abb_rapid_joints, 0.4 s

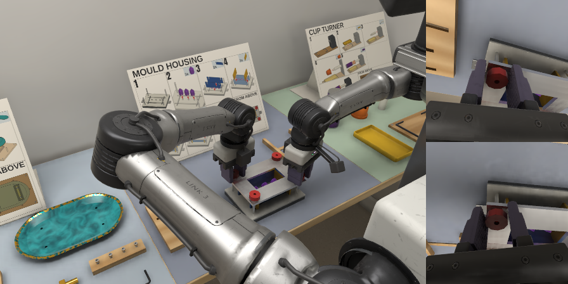R joints 94 32 -100 120 -91 82 -108, 418 -83 81, 0 0 -100, -28 96 0, 30. L joints 103 22 -111 99 -80 72 79, 513 59 81, 0 0 -100, 11 -99 0, 31. Torso joints 226. Base. Camera -74 454 693, 70 -40 -59, -50 -86 -1
T_ROB_R: MoveAbsJ [94.0,31.5,-99.6,119.6,-90.6,81.9,-108.4], vmax, fine, tool0;
T_ROB_R: g_MoveTo 30.5;
T_ROB_L: MoveAbsJ [102.6,22.0,-111.3,98.7,-80.5,72.0,79.2], vmax, fine, tool0;
T_ROB_L: g_MoveTo 30.7;
Set_torso [226.2];
Set_base [0.0,0.0,0.0];

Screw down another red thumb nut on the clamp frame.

T_ROB_R: MoveAbsJ [93.9,31.5,-99.5,119.4,-90.6,82.0,-106.3], vmax, fine, tool0;
T_ROB_R: g_MoveTo 19.5;
T_ROB_L: MoveAbsJ [102.4,22.1,-111.1,98.9,-80.7,72.2,75.9], vmax, fine, tool0;
T_ROB_L: g_MoveTo 19.7;
